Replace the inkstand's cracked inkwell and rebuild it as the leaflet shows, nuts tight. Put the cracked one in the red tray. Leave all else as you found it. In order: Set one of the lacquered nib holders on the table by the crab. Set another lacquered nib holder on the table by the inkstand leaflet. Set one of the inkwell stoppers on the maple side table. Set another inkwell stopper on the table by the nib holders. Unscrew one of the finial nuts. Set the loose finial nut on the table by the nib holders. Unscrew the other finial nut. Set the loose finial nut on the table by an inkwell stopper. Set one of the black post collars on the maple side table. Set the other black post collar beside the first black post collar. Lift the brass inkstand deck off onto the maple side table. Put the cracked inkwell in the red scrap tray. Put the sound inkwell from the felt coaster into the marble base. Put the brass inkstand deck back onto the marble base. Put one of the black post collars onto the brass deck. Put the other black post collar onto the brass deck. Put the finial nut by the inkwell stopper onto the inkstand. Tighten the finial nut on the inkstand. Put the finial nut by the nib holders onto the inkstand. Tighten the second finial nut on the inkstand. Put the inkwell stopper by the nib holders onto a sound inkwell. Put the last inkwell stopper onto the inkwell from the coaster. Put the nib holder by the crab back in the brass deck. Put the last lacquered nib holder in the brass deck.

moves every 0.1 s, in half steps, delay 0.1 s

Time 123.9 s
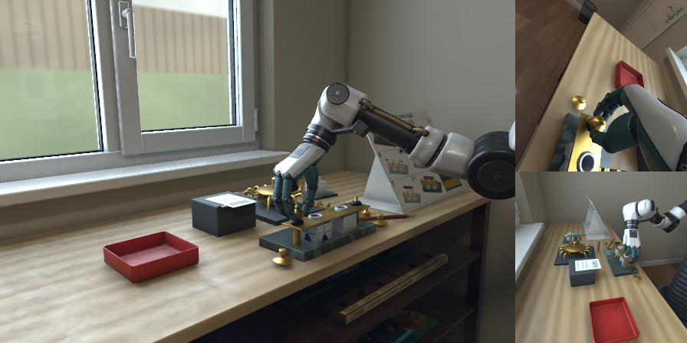C509 R520554448500600501419501442018t516531624i524564625m506564624r490542556l478542551e605527424

R501494498498434501500t500497500i500502500m500502500
R501494498498512501500t500496500i500503500m500504500
R503496497500578500500t500497500i500503500
R505494497500604500500
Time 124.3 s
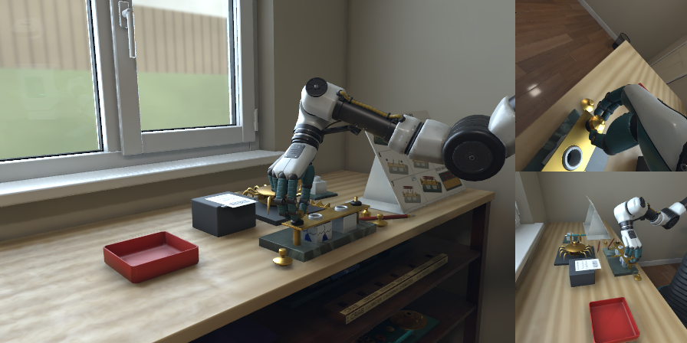C509 R519554449500600501434500425025t516527624i524567625m506567624r490541557l478541552e596520426

R503494495498608501500t500498500r500499502l501500502
R499496496498610501500t499498500m500501500r500499506l501498503
R497498497501610502500i500501500l501498503
R497498497501610502500r500499503l501498503
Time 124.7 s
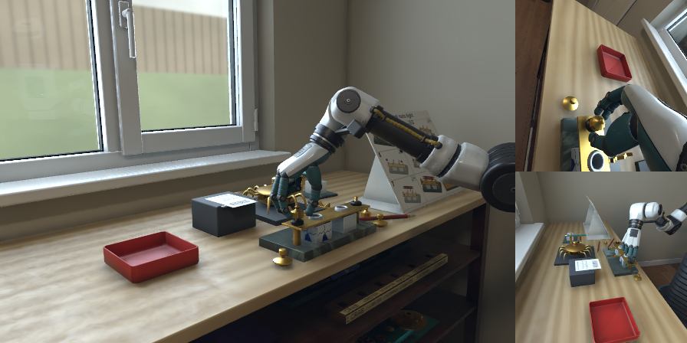C509 R520554449500600500400500490029t516525624i524569625m506569625r491540561l479539555e608532420

R499496496500610500500r500500502l500500502
R501496496499612498500r500500502l500500502
R501496496501610498500
R499498496501612498500r500500502l500500502
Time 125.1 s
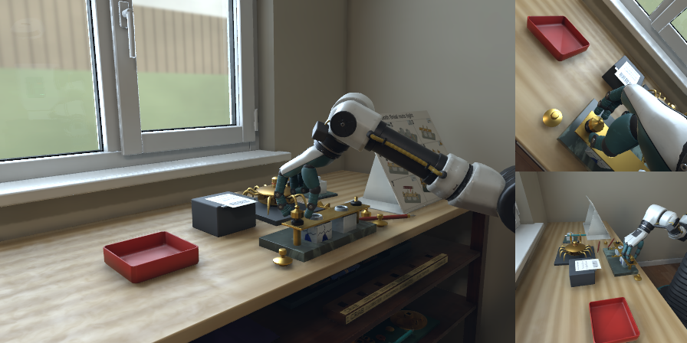C509 R520554449499600499421500561030t515524624i524569625m506569625r491540564l479539557e605537402

R499498496501612498500t500504500i500496500m500496500r499501502
R499496496501612498500
R499496496501610498500t500504500i500496500
R499496496499610498500t500499500i500496500m500496501
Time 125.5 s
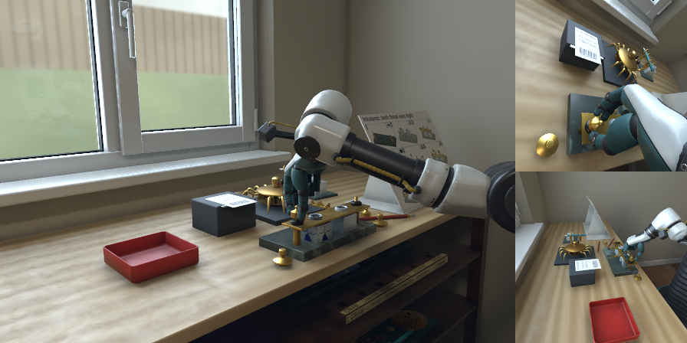C509 R520554449499600500485500599024t515526624i524566625m506566625r490540566l478539559e594533391

R499496498499566498500t501503499i499500500m499500500
R499494498499486498500t501508498i499499499m500499499r500500498l500501499
R503496497501420498500t501512497i499497499m500498498r500500497l501500497
R505496497502392499500t501512497m500497499l501501497
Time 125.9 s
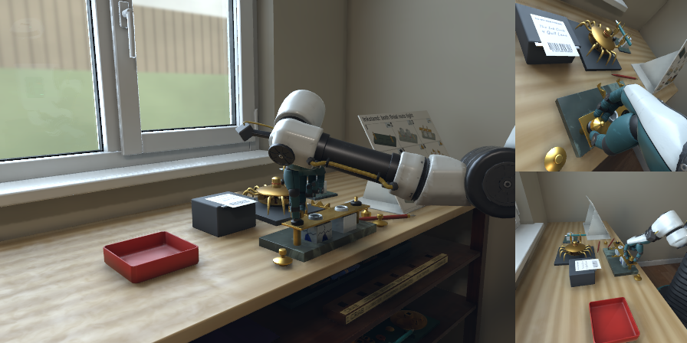C509 R519554448500600500508500600021t516528624i523564624m506564624r490540565l478539558e586527391

R504496499502388499500i500497499m500496499r500500497
R502496501500386500500i500496499r500500497l501501498
R502496501500386500500t498510498i499495499l500500498
R502494499502388499500r500500497l500500498
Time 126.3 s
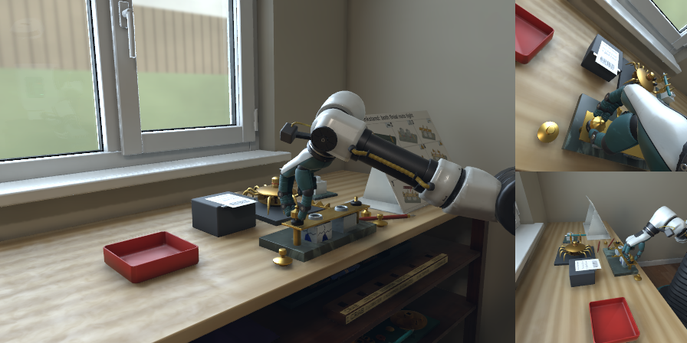C509 R520554448500600500438500578019t518529624i524564625m506564624r490540561l479540555e599536394

R502496499502388499500t497511497l500500498
R500496500500386500500r500501497l500501498
R500496500500388500500
R501496502500388500500
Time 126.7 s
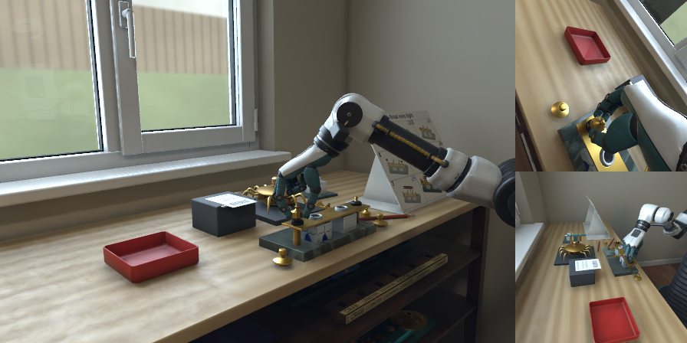C509 R520554448500600500401500514019t517530624i523564625m506564624r490541558l478541553e608536409

R502496501500388500500t496510497r500501498l500501499
R501496502498386501500
R500496500498388501500t498505499i500497499m500498499r500501500
R500496500500390500500t501500500i500499500m500499500r500499501l500499501
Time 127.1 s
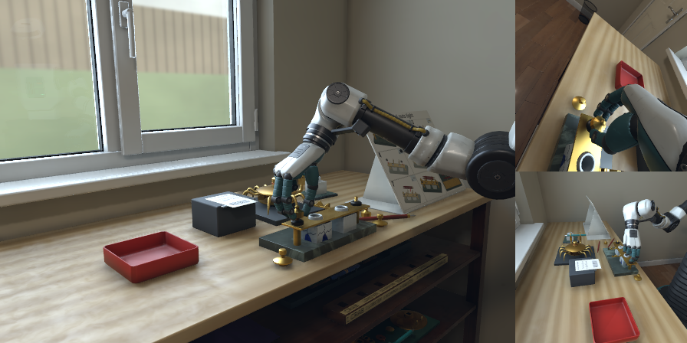C509 R520554448500600501419500442019t516530624i523564625m506564625r490542556l478542551e604527424

R500494500500410500500t501498500i500502500m500502500
R501494498498450501500t500496500i500503500m500504500
hold
R505494497500498500500m500502500
